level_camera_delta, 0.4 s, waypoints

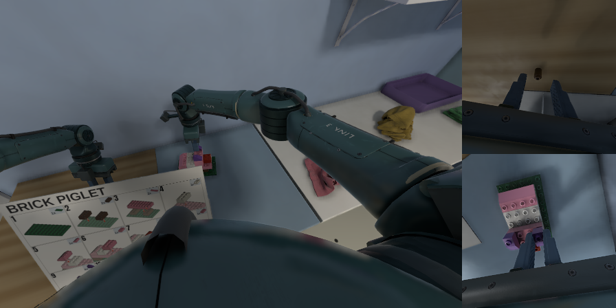R -135 498 458, -1 100 0, -12 -1 99, 14. L -436 548 295, 3 94 -34, 100 -2 3, 40. Base. Head -15 50. Camera 1365, 0 77 64, 100 0 0

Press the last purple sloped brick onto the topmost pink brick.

R501514500500500500486 B500500500 E501499
